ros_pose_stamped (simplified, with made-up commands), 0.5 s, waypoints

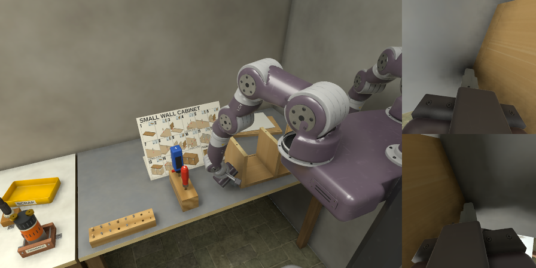R 401 -232 822, 14 54 -83, -19 -80 -56, 0. L 409 172 822, 13 -54 -83, 14 -82 56, 0. Base. Camera -297 594 1659, 77 -29 -57, -36 -93 -2
right_pose: {position: {x: 0.4005, y: -0.2324, z: 0.8222}, orientation: {x: -0.949, y: 0.112, z: -0.040, w: 0.292}}
right_gripper: {position: 0.0000}
left_pose: {position: {x: 0.4093, y: 0.1717, z: 0.8217}, orientation: {x: 0.953, y: 0.087, z: 0.041, w: 0.288}}
left_gripper: {position: 0.0000}
base: {forward: 0.0000, left: 0.0000, turn_left: 0.000}

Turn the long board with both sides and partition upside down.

right_pose: {position: {x: 0.3996, y: -0.2169, z: 0.8147}, orientation: {x: -0.950, y: 0.111, z: -0.041, w: 0.289}}
left_pose: {position: {x: 0.4088, y: 0.1561, z: 0.8139}, orientation: {x: 0.952, y: 0.087, z: 0.043, w: 0.290}}
